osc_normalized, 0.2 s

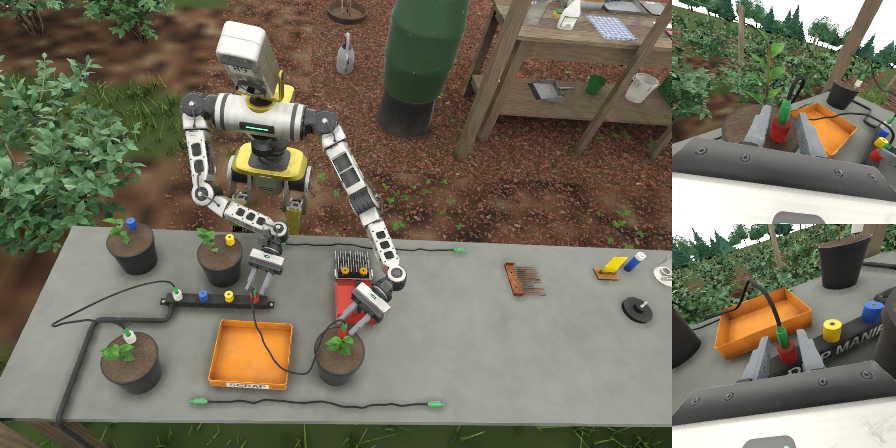R 560 88 78, 95 -18 -26, -18 -98 0, 36. L 688 382 179, 78 -61 -13, -62 -79 0, 36. Base. Camera 1275 323 1295, -65 -1 -76, -12 99 9

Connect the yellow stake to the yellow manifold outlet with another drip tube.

[-0.061, 0.006, 0.048, 0.000, 0.000, 0.000, 0.34, -0.056, 0.042, 0.031, 0.014, 0.005, 0.000, 0.34, 0.000, 0.000, 0.000]
